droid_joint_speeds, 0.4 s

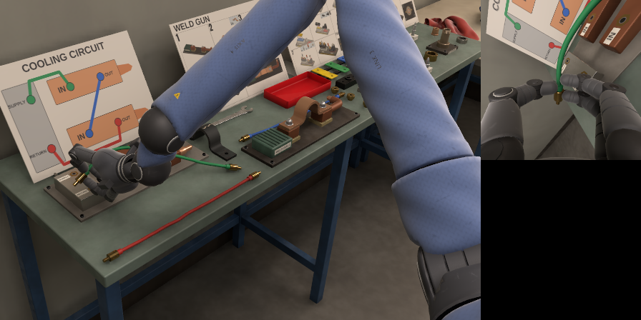R joints -30 132 3 120 -36 -44 -31, 795 -641 111, 72 -49 -49, -59 -6 -80, 5, tips 0 -17 159, 15 8 160, -15 13 160. Torso joints 582. Base. Camera 362 337 856, 7 -83 -56, -99 -11 5

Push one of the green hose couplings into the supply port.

[-0.18, 0.00, -0.07, -0.13, 0.32, -0.54, -1.37, 1.00, 0.000, 0.000, 0.000, 0.000, 0.000, 0.000, 0.000, 0.000, 0.000, 0.002, 0.000, 0.000, 0.000]
